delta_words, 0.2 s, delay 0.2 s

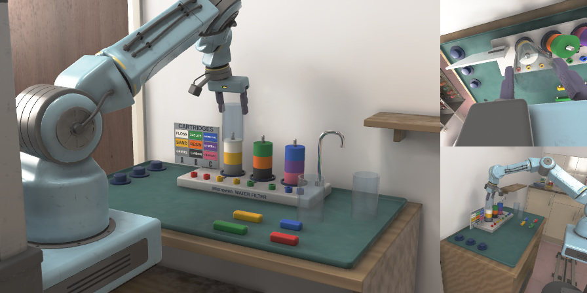R 8 230 1509, 14 96 23, 86 0 -51, 59. Base. Camera 445, 0 22 98, 100 0 0

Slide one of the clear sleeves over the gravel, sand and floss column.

R down 18 away 1 tipnear 1 close 5 B500500500
